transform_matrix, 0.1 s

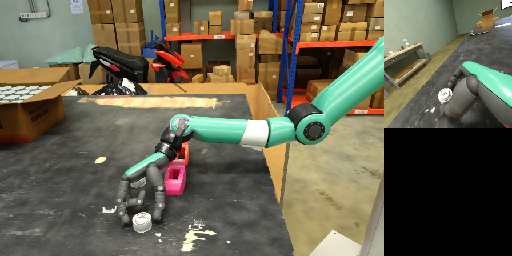R 799 -336 25, 41 61 -68, 83 -56 -1, 35, tips 21 21 153, 21 98 155, 8 54 92. Camera 1040 174 508, -58 -70 -42, -76 65 -4
matrix: 0.384 0.829 0.407 0.799 0.561 -0.559 0.610 -0.336 0.733 -0.006 -0.680 0.025; gripper: 0.035; thumb: 0.021 0.021 0.153; index: 0.021 0.098 0.155; middle: 0.008 0.054 0.092

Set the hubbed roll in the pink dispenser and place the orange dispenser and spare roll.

matrix: 0.384 0.828 0.409 0.799 0.562 -0.561 0.608 -0.336 0.733 -0.004 -0.681 0.019; gripper: 0.021; thumb: 0.021 0.030 0.153; index: 0.022 0.085 0.155; middle: 0.008 0.054 0.093
